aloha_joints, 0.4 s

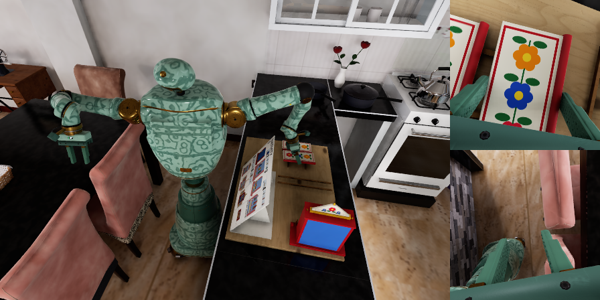R joints 55 99 -22 136 -114 112 5, 310 -381 365, 33 0 -94, 0 -100 0, 46. L joints 14 114 -124 117 -39 -46 -133, -77 618 64, 10 41 -91, 99 -10 6, 98. Torso joints 444. Base. Camera 980 252 1071, -73 -5 -68, -6 100 -1
[0.240, 1.989, -2.159, 2.042, -0.674, -0.802, -2.313, 0.89, 0.952, 1.726, -0.385, 2.368, -1.990, 1.959, 0.089, 0.41, 0.444, 0.000, 0.000, 0.000]

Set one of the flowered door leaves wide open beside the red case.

[0.278, 2.225, -1.862, 2.135, -0.647, -0.393, -2.106, 0.78, 0.954, 1.729, -0.388, 2.369, -1.987, 1.955, 0.090, 0.41, 0.444, 0.000, 0.000, 0.000]
